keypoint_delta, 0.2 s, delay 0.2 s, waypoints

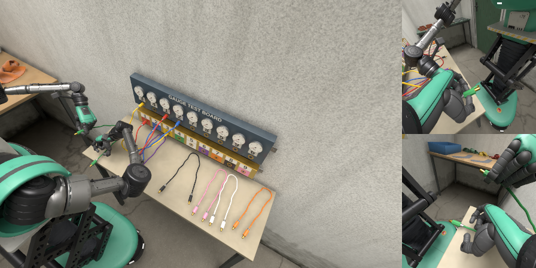R -442 921 583, -20 88 -43, -91 0 42, 15, tips 18 26 107, 17 68 108, 6 43 74, -10 40 66, -21 39 59. L -524 820 634, -31 89 -35, -76 -1 65, 2, tips 17 -35 105, 18 -60 108, 6 -45 62, -10 -43 55, -22 -42 50. Base. Camera 967, 7 77 63, 100 -8 0

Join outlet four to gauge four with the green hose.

R488504489512501497502501497t500500500i500501500m500500501r500500500l501500500 L499501499503500499496500505t502490496i502510495m500499499r500499500l501499500 B500500501
